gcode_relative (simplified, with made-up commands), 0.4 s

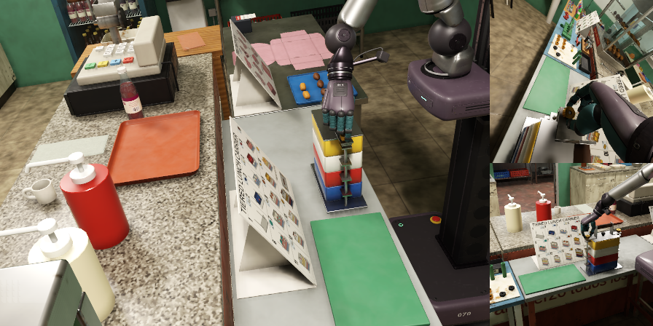R 439 282 249, 0 0 -100, 27 96 0, 9, tips 6 29 124, 19 63 125, 7 43 71, -10 40 64, -21 40 57. Base. Camera 689 1254 872, 1 -83 -56, -99 7 -13

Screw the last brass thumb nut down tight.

G91 G1 X0.0 Y0.0 Z0.0 A0.0 B0.0 C0.0 S9.8
M100 (thumb) -1.8 -14.5 3.2
M100 (index) -3.9 14.3 3.2
